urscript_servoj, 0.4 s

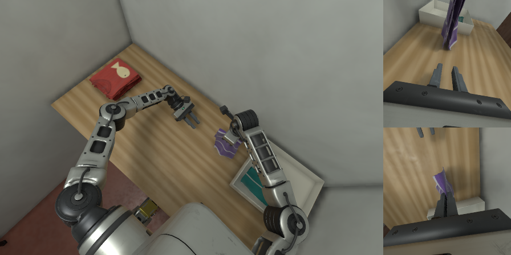R joints 88 1 -85 61 -99 90 -30, 531 32 968, 10 0 -99, 99 -1 10, 4. L joints 64 41 -91 49 -25 71 -111, 521 201 841, 0 -89 -46, -100 0 0, 24. Torso joints 417. Base. Camera 224 61 1653, 31 16 -94, 63 -77 8
servoj([1.5313, 0.0154, -1.4821, 1.0613, -1.7360, 1.5734, -0.5258]) # right
rq_move(247) # right
servoj([1.1187, 0.7168, -1.5913, 0.8466, -0.4336, 1.2444, -1.9322]) # left
rq_move(200) # left
set_torso([0.417])
set_base([0.000, 0.000, 0.0000])

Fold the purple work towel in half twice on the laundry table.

servoj([1.5313, 0.0154, -1.4820, 1.0607, -1.7356, 1.5736, -0.5278]) # right
rq_move(255) # right
servoj([1.1040, 0.6562, -1.5649, 0.7951, -0.4108, 1.2553, -1.9373]) # left
rq_move(199) # left
